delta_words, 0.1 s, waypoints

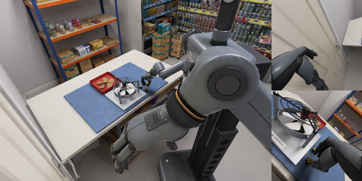R 45 867 1087, 0 100 -2, -80 1 60, 20, tips 17 29 123, 25 65 125, 6 66 125, -13 41 67. L 6 331 188, 0 100 0, 99 0 12, 96, tips 17 13 122, 29 -106 123, 6 -107 125, -18 -107 121. Base. Camera 946, -3 65 76, 100 5 0

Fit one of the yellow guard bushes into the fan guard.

R down 6 tipaway 0 open 1t500500500i500500500m500500500r500500500 L right 0 B500500501
